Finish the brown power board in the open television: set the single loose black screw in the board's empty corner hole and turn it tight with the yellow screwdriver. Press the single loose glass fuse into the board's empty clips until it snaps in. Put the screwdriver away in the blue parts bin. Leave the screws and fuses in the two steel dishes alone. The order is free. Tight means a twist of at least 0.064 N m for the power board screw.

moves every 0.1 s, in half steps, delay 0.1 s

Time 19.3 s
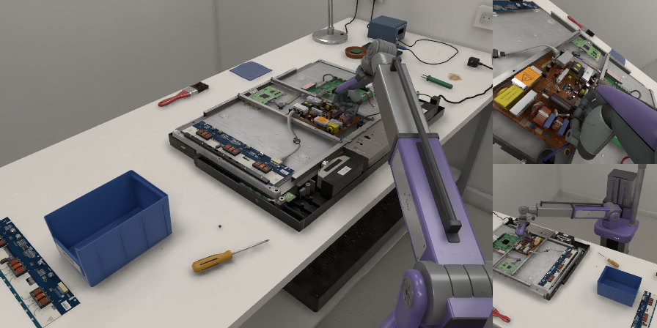C537 R576684561508597478431521569000t518538603i519557603m507535586r492531579l482532570e594635531

R498484498507498505500i499502501
R496472501513498505500i500501501
R496464501518500506500
R496466501517500504500t500501500i500499500
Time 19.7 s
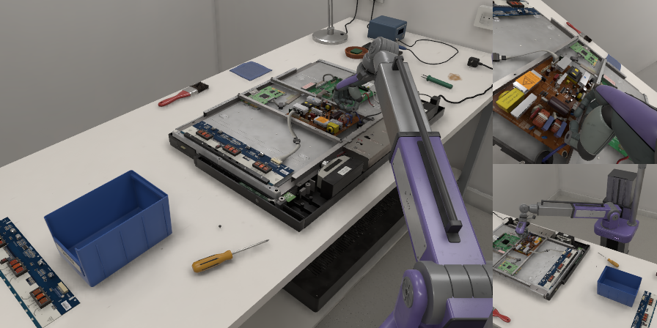C537 R575678562504599488430512570000t518535605i519559604m506536587r492532579l482533570e594632527

R498474500513500503500t500502499
R498480500509500504500
R498488500t500502499
R500494500502500502500
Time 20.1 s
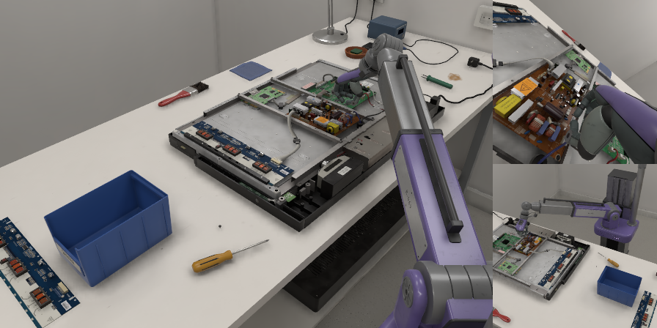C537 R574675562502600493429507570000t518537604i519558604m506536587r492532579l482533570e595630524

hold
R500498498
hold
Rt502501501i500503502
Rt520510503i498515509m499508513r499501504l500500501
Rt538525497i498549508m497543535r496519527l497505512
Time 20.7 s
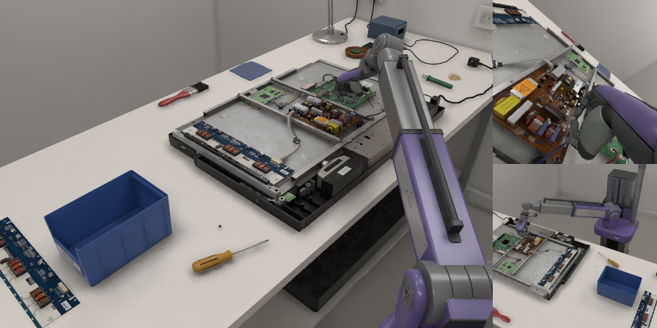C537 R574675562502600493429506570000t522540605i519562607m506537589r492532579l482533570e595630524

Rt543540485i504569494m497582530r491565538l488531531
Rt528549473i505562484m498603497r492594519l478569523
Rt503546470i508535483m501576479r494586494l480577503
Rt493530478i506513490r499554477l487559482
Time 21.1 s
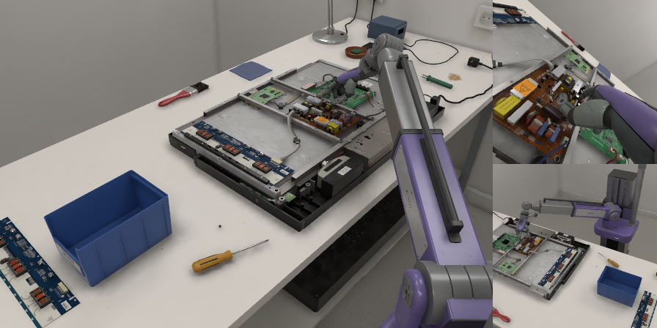C537 R574675562502600493429506570032t567581589i521630602m503627616r483604616l467576603e595630524

Rt493514489i503502498m501505495r501514491l497519489
Rt496497503i497483514m500484512r501499501l500504496
Rt495481512i492452526m499443523r502466518l502486510
Rt484466514i492426522m500410504r505422508l508453514
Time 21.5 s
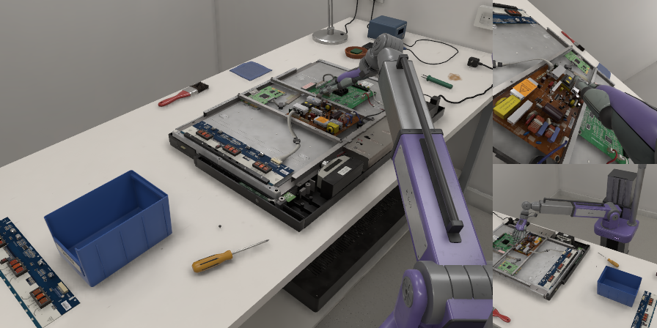C537 R574675562502600493429506570017t558601576i523628605m504637609r483632602l460613588e595630524

Rt473456505i497433509m502412479r507409483l516431499
Rt471460497i500460499m503444470r506429463l518433476
Rt479473493l509460473
Rt489487496i500496499m501494492l505484479
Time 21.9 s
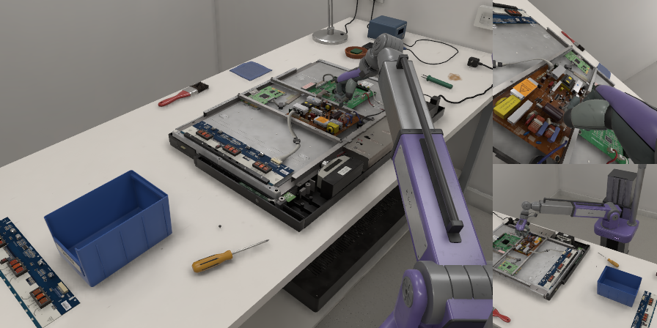C537 R574675562502600493429506570000t527551584i518555621m506541595r490534584l476536580e595630524

Rt494495497i500497499m500496492r501498494l504497492
R502498498500500502500t497497498i500496499m500497493l502499495
R501500496500500508500i500496499
R503502493497502517500i500497499
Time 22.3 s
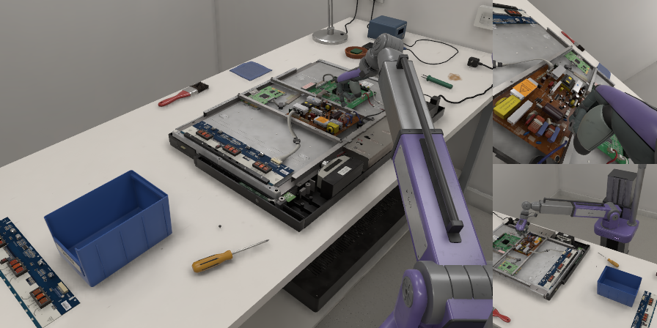C537 R574675562501600493429505570000t522546580i517552620m506537589r491532579l480532572e596630524

R504504491497502525500
R504506491498502531500
R504508491497504533500
R504506489496504531500
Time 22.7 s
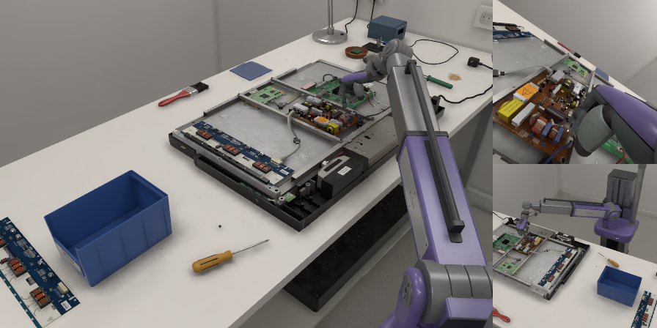C537 R574676560482598492430493572000t522545580i518549619m506537588r491532578l481532571e605637523

R504504491499502525500
R503504493499500515500
R502500498499500506500
hold
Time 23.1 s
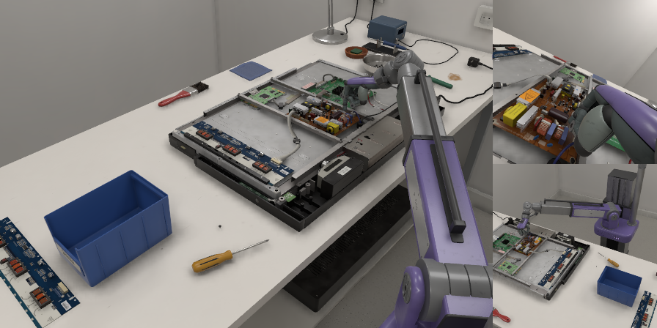C537 R574677559467594491433483573000t522545580i518549619m506537588r491532578l481532571e609641522

hold
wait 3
R500502498
R498506498500502500500
R498508498
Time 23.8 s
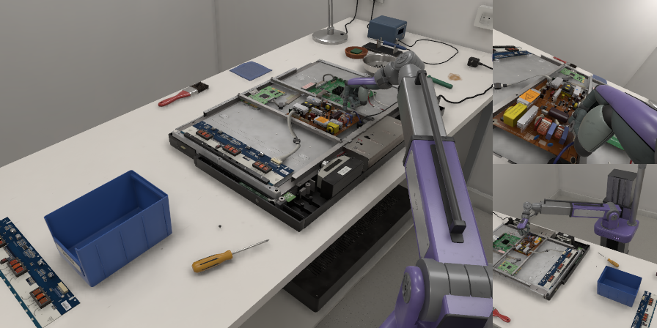C537 R574678559466594491434483573000t522545580i518549619m506537588r491532578l481532571e609641521

R498508498
R500506500
R500504500
R500504498
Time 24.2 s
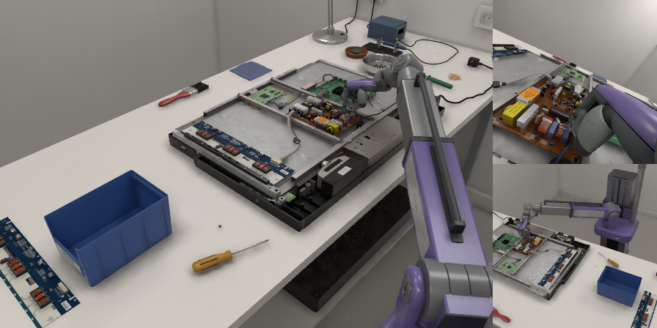C537 R574680559466594491434483573000t522545580i518549619m506537588r491532578l481532571e609643521

hold
R500502498
Ri500501501
hold
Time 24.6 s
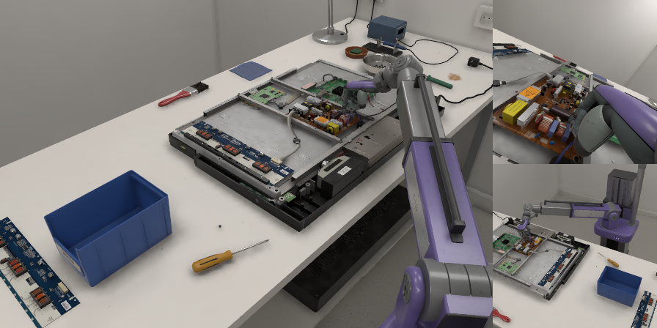C537 R574680559466594491434483573000t522545580i518549619m506537588r491532578l481532571e609643521

R500502498
R500498498i500501500
hold
hold
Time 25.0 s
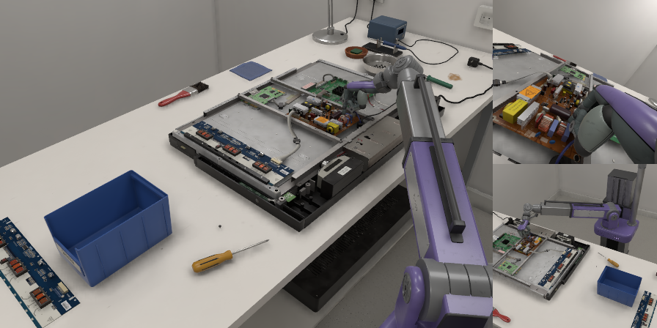C537 R574680559466594491434483573000t522545580i518549619m506537588r491532578l481532571e609643521

Ri499503501
Ri499504501
hold
hold
